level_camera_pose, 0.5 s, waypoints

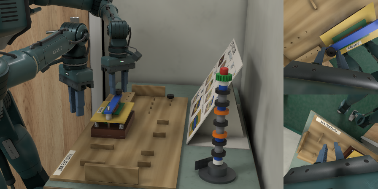R -175 400 1082, 0 100 1, -59 -1 80, 23. L -78 439 1390, 0 100 0, -80 0 -60, 36. Base. Camera 557, 0 31 95, 100 -1 0
R456600521500600501441499580023 L481610598500600500420500440036 B500500500

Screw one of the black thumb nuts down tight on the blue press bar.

L480610597500600500469500405036
